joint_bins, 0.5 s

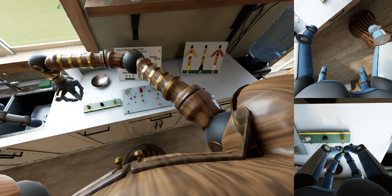R joints -15 83 -84 67 81 -93 42, 602 321 176, 0 0 -100, 76 64 0, 9, tips 0 -14 179, 15 0 178, 0 15 179, -14 0 179. L joints 99 102 -38 144 -39 107 -23, 265 360 484, 0 0 -100, 15 -99 0, 195, tips 0 110 179, 110 0 179, 0 -110 179, -110 0 179. Torso joints 429. Base. Camera 102 -16 750, 52 -17 -84, -30 -95 0

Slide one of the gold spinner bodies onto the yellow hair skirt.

128 125 127 127 126 130 127 0 128 128 128 128 128 128 127 128 128 128 128 128 128 128 128 128 128 128 128 255 128 128 128 128 128 128 128 128 128 128 128 128 128 128 128 128
